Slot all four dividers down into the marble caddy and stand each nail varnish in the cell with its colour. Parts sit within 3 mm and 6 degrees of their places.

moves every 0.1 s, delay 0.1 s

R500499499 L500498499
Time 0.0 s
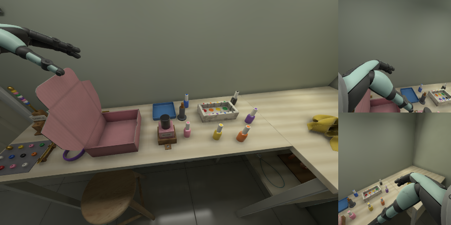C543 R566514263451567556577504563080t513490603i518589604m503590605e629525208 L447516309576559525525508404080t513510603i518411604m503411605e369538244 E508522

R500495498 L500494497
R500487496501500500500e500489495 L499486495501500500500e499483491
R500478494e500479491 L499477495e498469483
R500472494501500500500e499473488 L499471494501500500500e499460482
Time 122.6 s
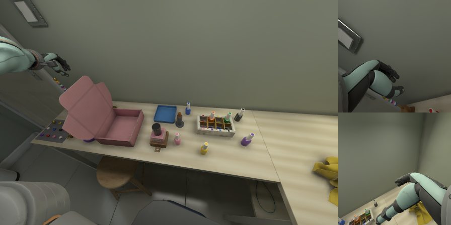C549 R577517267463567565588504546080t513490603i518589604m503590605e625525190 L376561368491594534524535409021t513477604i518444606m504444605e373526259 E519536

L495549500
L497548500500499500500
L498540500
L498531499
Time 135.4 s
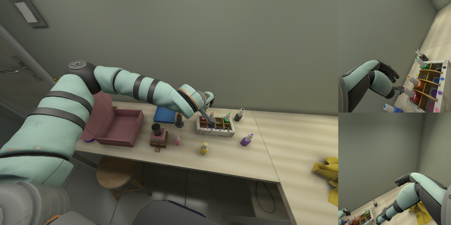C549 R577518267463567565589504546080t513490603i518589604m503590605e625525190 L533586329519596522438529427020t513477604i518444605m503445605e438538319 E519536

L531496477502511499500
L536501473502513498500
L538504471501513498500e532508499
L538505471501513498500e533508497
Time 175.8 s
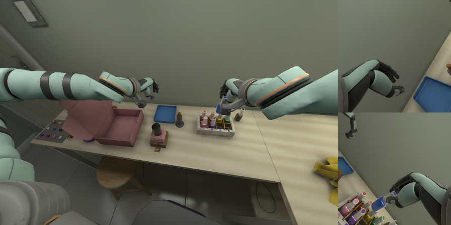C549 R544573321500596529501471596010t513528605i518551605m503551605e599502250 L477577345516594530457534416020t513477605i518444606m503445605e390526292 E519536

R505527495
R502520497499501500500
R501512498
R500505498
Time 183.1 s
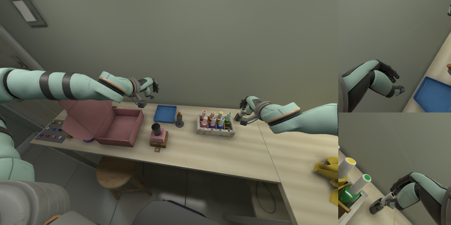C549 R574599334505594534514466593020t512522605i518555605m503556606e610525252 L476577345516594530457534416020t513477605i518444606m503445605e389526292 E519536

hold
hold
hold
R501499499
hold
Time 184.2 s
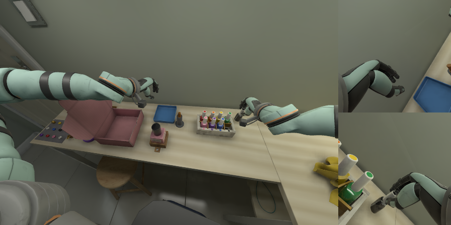C549 R574600334505594534514466593012t512527604i518552605m503551605e611525252 L476577345516594530457534416020t513477605i518444606m503445605e389526292 E519536

Ri500498499m500500499
Rt501504499
R500494499t501507498i500497499m501498499e497494501
R500484499t501506499
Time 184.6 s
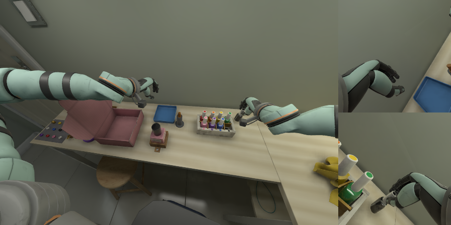C549 R574600334505594534514466593011t513527605i518552605m503551605e610524252 L477577345516594530457534416020t513477605i518444606m503445605e389526292 E519536

R498472497t500505499
R495461494
R490453490499500500500e493468487
R483450485498499500500e490464485
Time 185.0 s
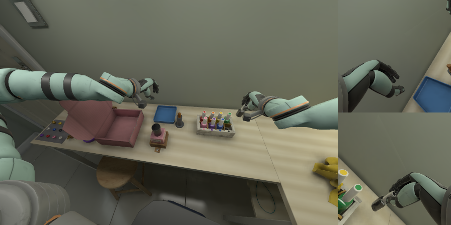C549 R573587333505594534514466593010t513528605i518551605m504550605e609513247 L477578345516594530457534416020t513477605i518444606m503445605e389526292 E519536

R477456480497499500500e489468486
R472467476496498501500e488473489
R471484475496498501500
R473505477496498501500
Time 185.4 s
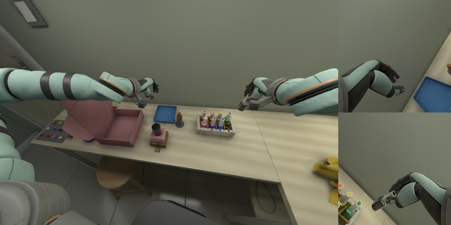C549 R564571326504595530512469594010t513528605i518551605m504550605e606503242 L477578345516594530457534416020t513477605i518444606m503445605e390526292 E519536

R480521483497499500500
R489529490498499500500
R495527495
R499519497
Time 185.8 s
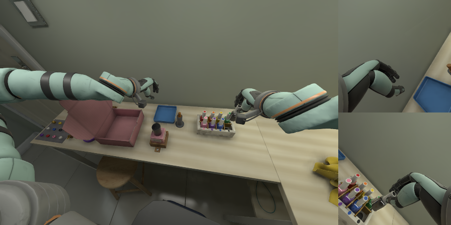C549 R555579318503596526510473596010t513528605i518551605m504550605e603504247 L477578345516594530457534416020t513477605i518444606m503445605e390526292 E519536

R500510498e498505507
Re497501504
hold
hold
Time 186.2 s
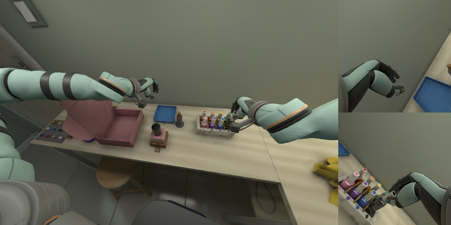C549 R554585318503596526510474596010t513528605i518551605m504550605e603507250 L477578345516594530457534416020t513477605i518444606m503445605e390526292 E519536

hold
hold
hold
hold
R501501499498500500500
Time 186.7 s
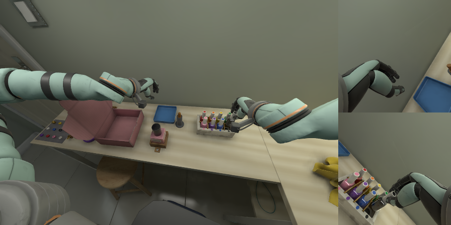C549 R554585318503596526510474596010t513528605i518551605m504550605e603507250 L477578345516594530457534416020t513477605i518444606m503445605e390526292 E519536

R501504499497500500500
R500507499498500500500
R500511499
R501514499
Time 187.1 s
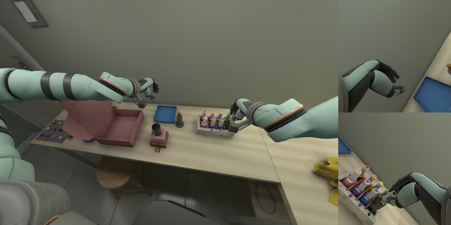C549 R554589318503597523510477597010t513528605i518551605m504550605e603509252 L477578345516594530457534416020t513477605i518444606m503445605e390526292 E519536

R501516499
R500514499
R500511498
R500505498
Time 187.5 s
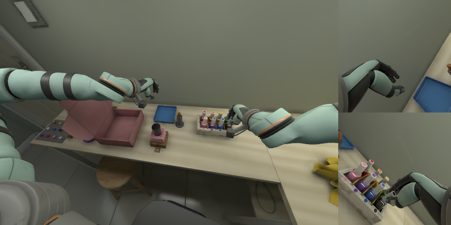C549 R555595318503597523510477597010t513528605i518551605m504550605e603514255 L477578345516594530457534416020t513477605i518444606m503445605e390526292 E519536

hold
R500500499
hold
hold
Rt501504499i500498500m500499500
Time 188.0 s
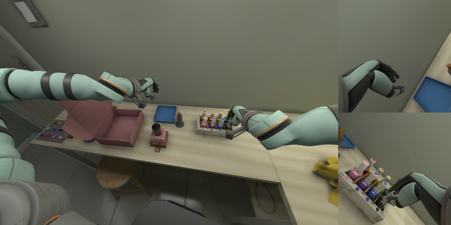C549 R555596318503597523510477597010t513528605i518551606m504550605e603514255 L477578346516594530457534416020t513477605i518444606m503445605e390526292 E519536

Rt500501500i500499500
Rt500499500i500501500m500501500
Rt500498500i500501500m500501500
Rt500498500i500502500m500502500
Rt500497500i500503500m500503500
Rt500496500i500504500m500504500
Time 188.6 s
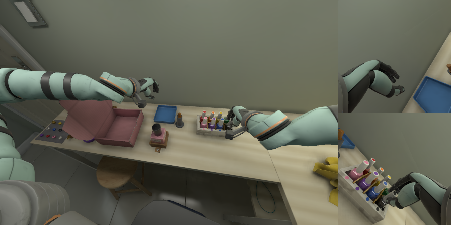C549 R554596318503597523510477597014t512526605i518553606m504552606e603514255 L477578345516594530457534416020t513477605i518444606m503445605e390526292 E519536

hold
Ri500501500
hold
hold
hold
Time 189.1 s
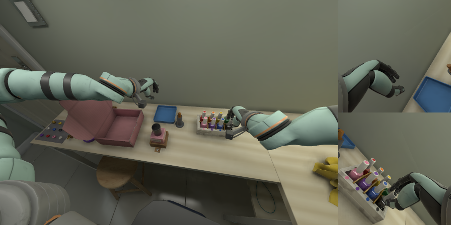C549 R554596318503597523510477597020t512522605i518556606m504555606e603514255 L477578345516594530457534416020t513477605i518444606m503445605e390526292 E519536

R501490499
R501482499e496486494
R500475498e496483491
R500470498500499500500e500482486
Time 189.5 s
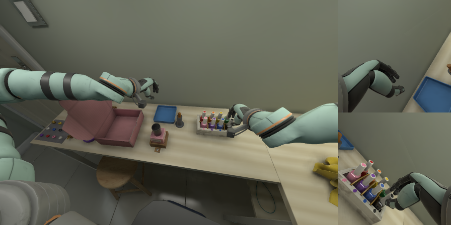C549 R555591318503597523510477597020t512522605i518556606m504555606e602509252 L477578345516594530457534416020t513477605i518444606m503445605e389526292 E519536

R502463496502495500500e505482478
R505458493504492500500
R506457492505490500500
R506460492505490500500
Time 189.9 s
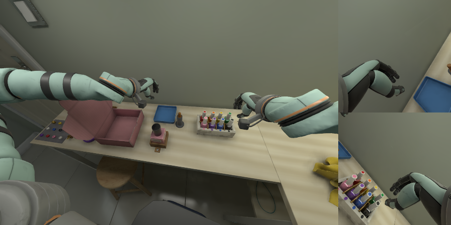C549 R556575317501596527502473596020t512522605i518556606m504555606e607502239 L477578345516594530457534416020t513477605i518444606m503445605e390526292 E519536

R505467494504492500500
R504474495503493501500
R503481496503495501500
R502487497502497500500
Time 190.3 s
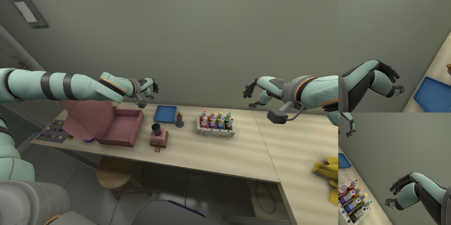C549 R558562315496594533490467594020t512522605i518556606m504555606e611501229 L477578346516594530457534416020t513477605i518444606m503445605e390526292 E519536

hold
R500497499
hold
hold
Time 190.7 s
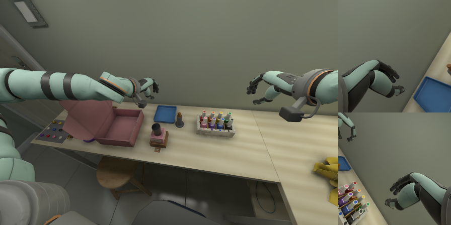C549 R558560314496594534489466593020t512522605i518556606m504555606e612500228 L477578346516594530457534416020t513477605i518444606m503445605e390526292 E519536

hold
hold
hold
hold
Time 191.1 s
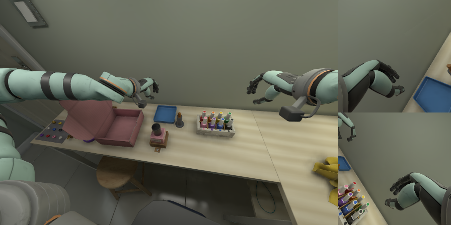C549 R558560314496594534489466593020t512522605i518556606m504555606e612500228 L477578345516594530457534416020t513477605i518444606m503445605e390526292 E519536

hold
hold
hold
hold
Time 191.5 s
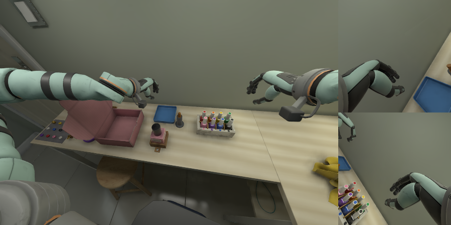C549 R558560314496594534489466593020t512522605i518556606m504555606e612500228 L477578346516594530457534416020t513477605i518444606m503445605e390526292 E519536

done
